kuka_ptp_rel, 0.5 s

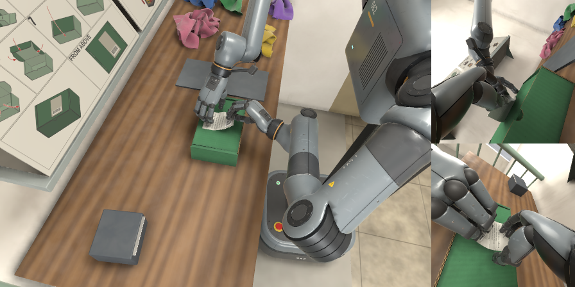R joints 85 56 -114 117 46 -23 46, 483 -28 94, -4 -6 -100, 49 87 -7, 49, tips 17 14 124, 26 79 125, 6 79 124, -16 80 121. L joints 44 51 -96 132 125 69 -97, 418 -11 110, 78 -19 -60, -41 57 -71, 0, tips 16 -43 123, 24 -53 124, 6 -53 124, -13 -51 121. Torso joints 696. Base. Camera 424 581 808, 5 -56 -83, -99 -11 2

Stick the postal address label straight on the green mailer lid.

R: PTP_REL {A1 -1.70, A2 -0.75, A3 0.28, A4 -1.34, A5 -1.27, A6 0.31, A7 0.18}
R: GRIP(49.8)
R: SET_middle({middle_x 0.0, middle_y 1.0, middle_z 0.0})
L: PTP_REL {A1 0.10, A2 -0.03, A3 0.11, A4 -0.13, A5 0.23, A6 -0.14, A7 0.06}
